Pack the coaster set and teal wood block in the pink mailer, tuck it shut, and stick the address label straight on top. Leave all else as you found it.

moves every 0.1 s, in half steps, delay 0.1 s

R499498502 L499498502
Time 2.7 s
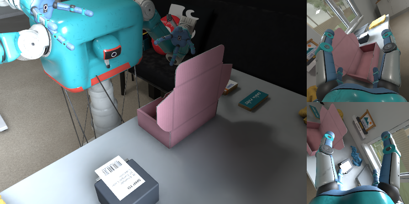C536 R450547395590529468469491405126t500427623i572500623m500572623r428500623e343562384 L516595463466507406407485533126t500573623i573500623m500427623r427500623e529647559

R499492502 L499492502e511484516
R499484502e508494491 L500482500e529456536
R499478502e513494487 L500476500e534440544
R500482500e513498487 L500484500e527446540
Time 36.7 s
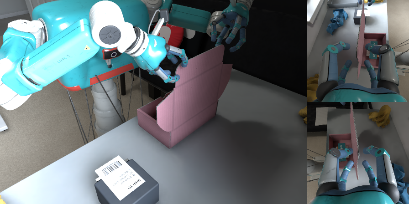C536 R512577387567565537505545411035t500477623i525500623m500525623r475500623e412576370 L551577422456564438412454515050t500532623i532500623m500469623r468500623e570591509

R513510510t500505500i495500500m500495500r505500500 L490510489t500495500i494500500m500506500r505500500
R509506508498500499500t500505500i495500500m500495500r505500500 L492506493t500495500i494500500m500506500r505500500
R504502505t500505500i495500500m500495500r505500500 L495502497t500495500i494500500m500506500r505500500
Rt500505500i495500500m500495500r505500500 Lt500495500i494500500m500506500r505500500
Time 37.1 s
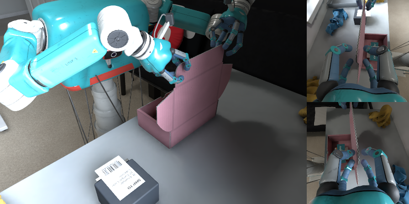C536 R514580389567565536505545411024t500482623i519500623m500519623r481500623e414578370 L549579420456564438412454515037t500526623i526500623m500475624r473500623e569593507

Rt500505500i495500500m500495500r505500500 Lt500495500i494500500m500506500r506500500
Rt500505500i495500500m500495500r505500500 Lt500495500i494500500m500506500r506500500
Rt500505500i495500500m500495500r505500500 Lt500495500i494500500m500506500r506500500
Rt500505500i495500500m500495500r505500500 L499498502498500499500t500495500i494500500m500506500r506500500
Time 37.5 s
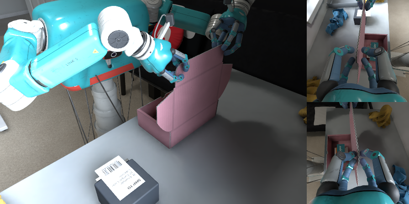C536 R514580389567565536505545411013t500488623i514500623m500514623r486500623e414578371 L549580420456564438412454515025t500520623i519500624m500481624r479500623e569593507

R498496503498498496500t500505500i495500500m500495500r505500500 L498498503496502495500t500495500i494500500m500506500r506500500
R494498506491498492500t500502500i494500500m500494500r506500500 L496498507492502490500t500495500i494500500m500506500r506500500
R491500511484496488500t500500499i499500499m500499499r506500499 L492498509486504485500t500495500i494500499m500506499r506500499
R490500513478494482500t500503498i496500498m500497498r502500498 L488498512482504480500t500495500i493500499m500507499r506500499
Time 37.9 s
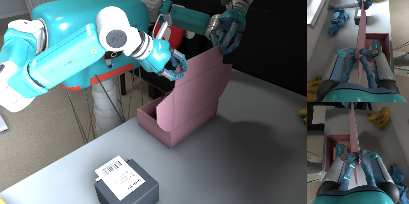C536 R514580390569564534507541409006t500491624i511500625m500510624r490500624e413578370 L548580420458564435410459518013t500514623i513500624m500487624r486500624e569594508

R487502513473492479500t500508496i490500494m500492495r508500495e470506491 L487500513477506477500t500495500i498500499m500507499r506500500
R487502513473494479500t500511495i484500491m500485492r513500492 L486502515476506474500t500495500m500502500r505500500
R487504513471494478500t500512493i480500488m500483490r517500489 L486504515476506474500t500495500m500500499r500500499
R488506512471494478500t500511494 L487506513477506472500t500499499i497500498m500504498r503500498
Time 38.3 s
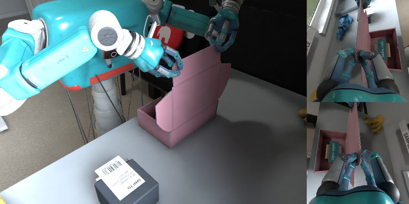C536 R512580392577559526516521404002t500494623i511500624m500509623r491500623e407580369 L546580423466559426406479527005t500509624i512500624m500491624r490500624e569598514

R488508512471494478500i481500489 L490508513477506472500t500496497i489500495m500511495r509500495
R488510512470494480500r517500490 L491510511477506472500t500492494i483500491m500517491r515500492
R489514510470494480500 L492512509477504472500t500489493i480500489m500519488r518500490
R490514508470494480500 L492512509477504472500t500490494
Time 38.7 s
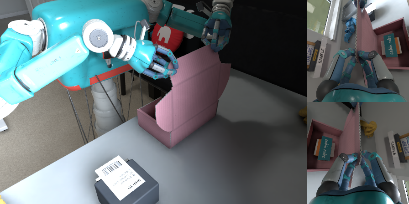C536 R510582395584551517522497402001t500494623i510500623m500508623r491500623e402583368 L544582426473551418406504533001t500507622i511500623m500492624r490500623e569603520

R490516508469494481500 L495514509477504472500i483500490m500518489e488536523
R493518508469494481500 L495514509479504473500
R493520508469496481500 L496516507480504471500
R494520506469496481500 L497516505478504470500
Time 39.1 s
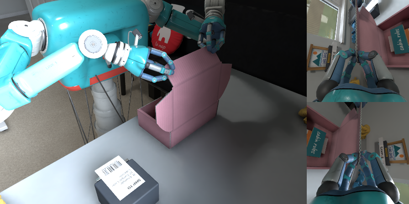C536 R508584396591541510523472407001t500494623i510500623m500508622r492500623e397587367 L542584427480541411410528533001t500507622i509500623m500493623r491500623e568610526

R495522504469496481500 L497518505478504470500
R495522504471496482500m501486492 L498518503478502470500
R495522504471498482500 L498518503480502471500
R496522502469498481500 L501518503480502471500
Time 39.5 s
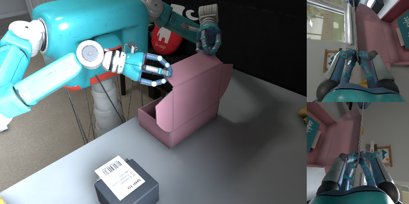C536 R507587398596529505520448417001t500494623i510500623m500508622r492500623e393594368 L541588428485529405419552529001t500507622i509500622m500493623r491500623e565617532

R497522501469498481500 L502518501480502471500i485499491r516499490
R500524500468498483500e483536509 L502518501478502470500
R500524500470498484500 L502518501479502469500
R501524498470498484500 L503518499481500470500
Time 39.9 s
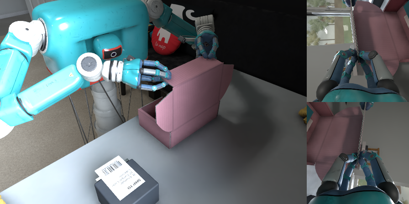C536 R506591398599516501512428432001t500493623i510500623m500508622r492500623e390602370 L541591429488516402433571520001t500507623i509500622m500493623r491500623e561623538

R502524497470498484500 L504518498480500471500
R503524495468500483500 L505518496480500471500
R505524496470500484500 L505516496483500471500
R505522496473500486500i481499488m501487492 L505516496483500474500
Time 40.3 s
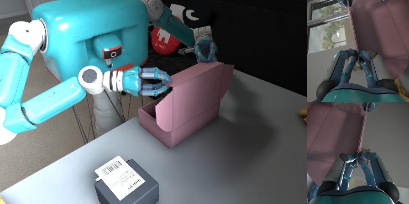C536 R507594398600502500502413450002t500493623i510500624m500508622r492500623e388611374 L541595428489502401450586507002t500508623i509500623m500493623r491500623e557628544

R505518496480500490500 L505510496488500481500i486499492r518499490
R504514498489500496500i481499488m501487493r517499489 L504506498493498489500
R504510498494500499500 L502502497497498493500
L501500498500500496500
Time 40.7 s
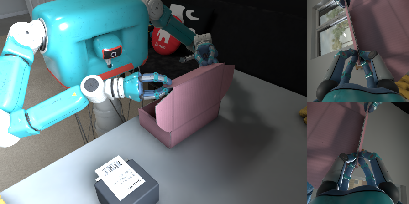C536 R507596397600494500495408462002t500493624i510500623m500508622r491500623e387617377 L542597428489494401461592499002t500508623i509500623m500493623r490500624e555629546

R501508498
Lm499517490r518500488
R501506498500502504500
Ri481499488m501487493r517499489
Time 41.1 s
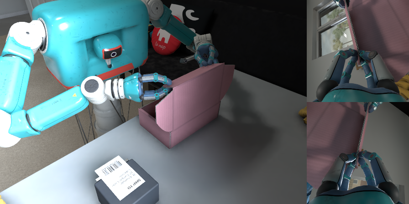C536 R507596397600493500494408462002t500493624i510500624m500508622r491500623e387618378 L542597428489494401462592499002t500508623i509500623m500493623r490500624e556629547

Ri481499488m501487493r517499489 Lt500488493m499517490
Rt500509494i485499491m501490495r513499492 Lt500491495i489500495m499513493r514500492
R501504498504500505500t500503499i495500498m500497499r505500498 L500496500505500503500t500497499i496500499m500504498r505500498
R501502498509502508500t500499500i501500500m500501500r499500500 L499494502508500507500t500501500i501500500m500499500r499500500
R500498500516504512500t500498500i502500500m500502500r498500500 L497490501511500513500t500502500i503500500m500498500r498500500
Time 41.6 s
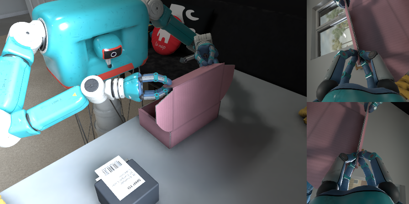C536 R507596397600495500495408461003t500492624i510500624m500509623r491500623e387618377 L542597428489496401460592501003t500509624i509500623m500493623r490500624e556629547

R499492502523504516500t500497500i504500500m500503500r497500500 L496484502514502520500t500503500i504500500m500497500r497500500
R499488502526504518500t500496500i505500500m500504500r496500500e510460480 L498480503516504524500t500504500i505500500m500495500r496500500
R497486501528504519500t500487500i512500500m500513500r488500500e510460480 L497480505518504525500t500513499i512500500m500485500r488500499e517482487
R489480498531504519500t500484499i522500498m500524499r481500500e504460481 L497478512520502526500t500518499i520500500m500478500r479500498
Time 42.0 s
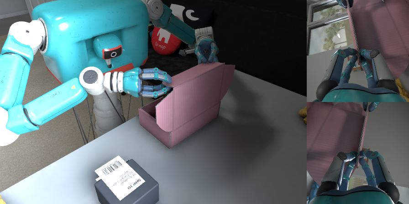C536 R507594398600505498503416447011t500488624i515500624m500513623r488500623e388613375 L541594428487505401447584511011t500513624i513500623m500489623r486500624e558626545

R478476501531504519500t500481499i526500497m500529498r481500500 L499478521521500527500t500524499i526500500m500473499r473500498
R465470500531502519500i523500497m500516500 L504470533520500529500t500519500m500478500r479500500
R455468496530500520500t500492500i517500497m500504501 L507468542524500531500i513500500m500486500r488500500
R456474483520490521500i503500500 L515470542525498532500
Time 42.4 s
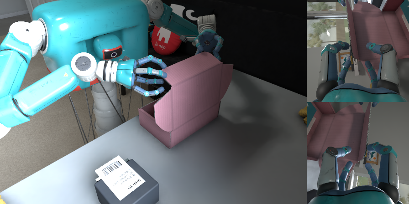C536 R501590398598519499512431428055t500469623i540500621m500537622r469500623e387604371 L542590433484518403431569524061t500537623i537500623m500463623r462500623e562621544

R462480470508480521500i493500502m500496501 L522478534526498534500t500502500
R471488459499476518500i489500503e444384492 L527486521523498532500
R479494457492474514500e459410499 L528492512520498526500
R484498457488474512500e476456502 L527498509519498523500
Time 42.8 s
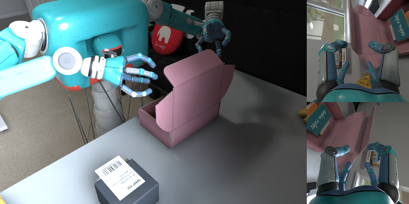C536 R494587391594533513532437429053t500467623i536500623m500533623r467500623e376583368 L547587439480532407418546533068t500540623i540500623m500459623r460500623e566611548

R488504453487470513500e500504500 L532498510521498527500
R490508450484464516500 L536496510524498533500
R500522449484460516500 L540498510528498535500
R514536445484458516500 L543498510528498538500
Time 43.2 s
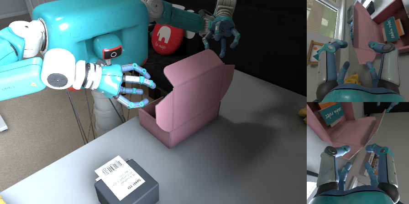C536 R491589381585544529553435445052t500467623i533500623m500533623r467500623e375580368 L554587441473542413410521538068t500541623i540500623m500459623r460500623e569606547

R521540454485464514500 L543500510528498538500
R520532467488474509500 L544504505530496539500
R511520481491486507500 L540512499530496539500
R504506493496494502500 L536522487530498539500
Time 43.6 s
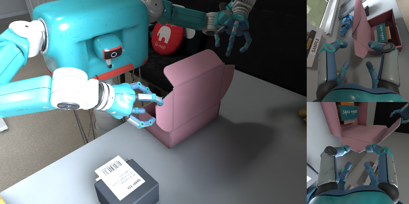C536 R495597372572554543569436465052t500467623i533500623m500533623r467500623e388585367 L564588443462552423408486536068t500541623i540500623m500459623r460500623e571601544

L534532478530498539500
L532534475529498536500
R497498501 L525528478523498528500
L515518486515498518500
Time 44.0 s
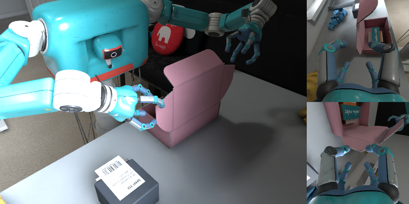C536 R495598372571555544570436467052t500467623i533500623m500533623r467500623e390585367 L571595438448555435416454528068t500541623i540500623m500459623r460500623e572598533

L509510493510498511500
L504504498504498505500
L501500498501500503500
hold
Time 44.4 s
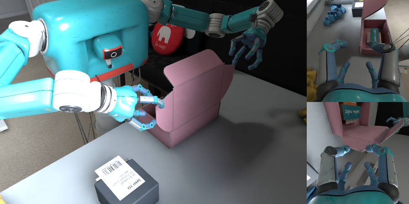C536 R495598372571555543570436467052t500467623i533500623m500533623r467500623e389585367 L573598436445555438419446524068t500541623i540500623m500459623r460500623e572598528

L499496502500500500500
hold
hold
R502500504t500505500i494500500m500494500r506500500 L495502497t500495500i495500500m500505500r505500500
R506504506 L488504493
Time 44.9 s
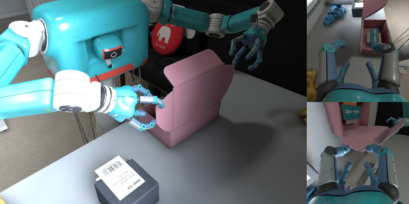C536 R495598372571555543570436467052t500467623i533500623m500533623r467500623e389585367 L573598436444555438419446524068t500541623i540500623m500459623r460500623e572598528

R510510511t500505500 L481510489t500495500m500505500
R512512514t500505500i494500500m500494500r506500500 L479512485t500495500i495500500m500505500r505500500
R513514517498500499500t500505500i494500500m500494500r506500500 L479514485t500495500i495500500m500505500r505500500
R513514517t500505500i494500500m500494500r506500500 L477512484499500497500t500495500i495500500m500505500r505500500
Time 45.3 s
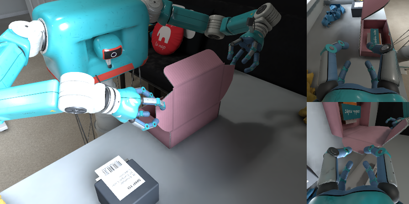C536 R497600373571555543570436467041t500473623i527500623m500527623r473500623e391587367 L570600434444555438419446524058t500535623i536500623m500464623r464500623e572600527

R511514516t500505500i494500500m500494500r506500500 L477512484t500495500i495500500m500505500r505500500
R512512514t500505500i494500500m500494500r506500500 L477512484t500495500i495500500m500505500r505500500
R512510512t500505500i494500500m500494500r506500500 L482510487t500495500i495500500m500505500r505500500
R508506510t500505500i494500500m500494500r506500500 L486506492t500495500i495500500m500505500r505500500
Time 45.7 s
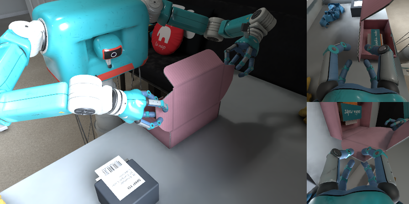C536 R500604376571555543570436467028t500479623i520500624m500520624r480500624e393588367 L565604430445556438419447525046t500529623i530500623m500470623r470500623e571602526

Rt500505500i494500500m500494500r506500500 L492502498498498499500t500495500i495500500m500505500r505500500
Rt500505500i494500500m500494500r506500500 L496500500t500495500i495500500m500505500r505500500
Rt500505499i493500499m500494499r507500499 L499498502500500500500t500495500i495500500m500505500r505500500
Rt500505500i493500499m500493499r507500499 Lt500495500i495500500m500506500r505500500
